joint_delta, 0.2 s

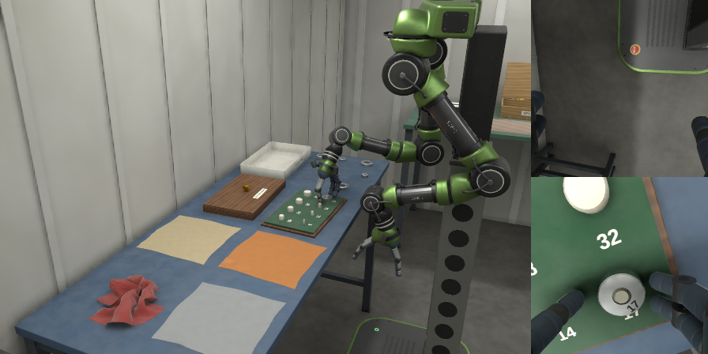R joints -22 -13 118 28 -78 134, 374 -50 894, -1 -2 -100, -35 -94 3, 58, tips 0 -41 146, 12 35 146, -12 35 146. L joints 1 -49 123 0 -103 -6, 116 212 804, 19 -6 -98, -98 7 -20, 126, tips 0 75 145, 12 -74 147, -12 -74 147. Torso joints 698. Base. Camera -122 1648 1690, 38 -85 -38, -91 -40 -1

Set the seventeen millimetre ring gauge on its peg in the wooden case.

R501512542493450524501t500501500i500500500m500500500 L500500501500500500500 B500500500
